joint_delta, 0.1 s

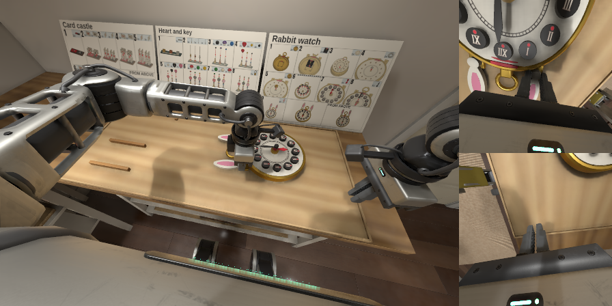R joints 67 74 -73 136 -98 91 -33, 300 -260 90, 0 0 -100, 100 8 0, 6. L joints 78 20 -94 103 -103 85 0, 379 20 31, 0 0 -100, -100 -9 0, 18. Torso joints 355. Base. Head 10 53. Camera 112 13 440, 59 10 -80, 17 -98 0

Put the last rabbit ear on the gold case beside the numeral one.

R500500500500501500500502 L499500500498501499498515 B500500500
